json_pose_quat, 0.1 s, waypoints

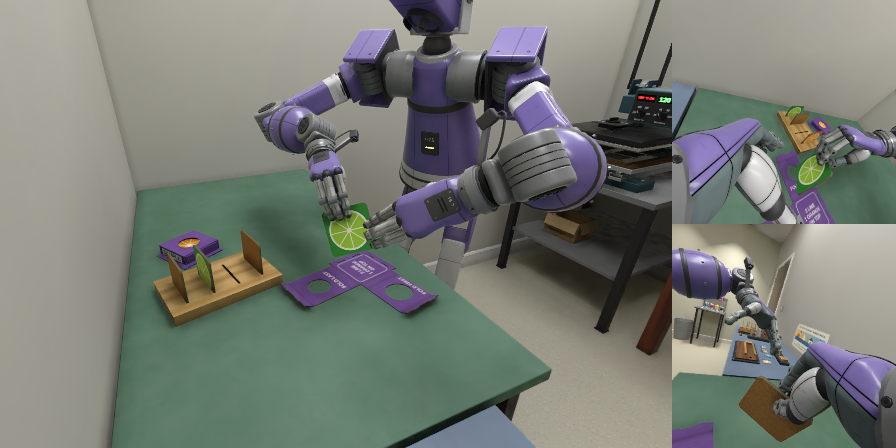R 499 -4 194, 18 48 -86, 81 42 40, 0, tips 16 38 124, 20 54 126, 4 52 125, -13 49 121. L 546 135 241, -61 -57 -54, -77 58 26, 96, tips 15 15 121, 21 -105 124, 4 -109 123, -13 -110 120. Base. Camera 1069 348 491, -75 -49 -44, -55 84 0
{"right": {"position": [0.499, -0.004, 0.194], "rotation": [0.039, -0.470, -0.842, -0.260], "gripper": 0.000, "thumb": [0.016, 0.038, 0.124], "index": [0.020, 0.054, 0.126], "middle": [0.004, 0.052, 0.125], "ring": [-0.013, 0.049, 0.121]}, "left": {"position": [0.546, 0.135, 0.241], "rotation": [0.466, 0.448, -0.756, 0.102], "gripper": 0.096, "thumb": [0.015, 0.015, 0.121], "index": [0.021, -0.105, 0.124], "middle": [0.004, -0.109, 0.123], "ring": [-0.013, -0.110, 0.120]}, "base": [0.000, 0.000, 0.000]}

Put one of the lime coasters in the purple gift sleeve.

{"right": {"position": [0.486, 0.035, 0.194], "rotation": [0.042, -0.406, -0.865, -0.292], "gripper": 0.001, "thumb": [0.016, 0.046, 0.121], "index": [0.020, 0.047, 0.123], "middle": [0.004, 0.051, 0.125], "ring": [-0.013, 0.048, 0.122]}, "left": {"position": [0.526, 0.110, 0.211], "rotation": [0.471, 0.444, -0.755, 0.103], "index": [0.021, -0.108, 0.123], "middle": [0.004, -0.110, 0.123]}}
